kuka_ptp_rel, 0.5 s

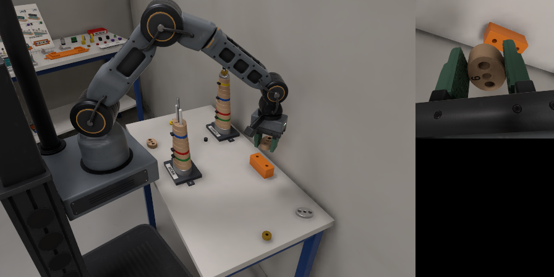R joints 35 34 94 0 52 -57, 464 -287 183, 1 0 -100, -36 93 0, 40. Torso joints 476. Base. Camera -155 -781 723, 51 65 -56, 79 -62 0

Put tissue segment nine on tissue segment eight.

PTP_REL {A1 -1.98, A2 -9.89, A3 6.68, A4 -0.23, A5 3.32, A6 22.72}
GRIP(35.2)
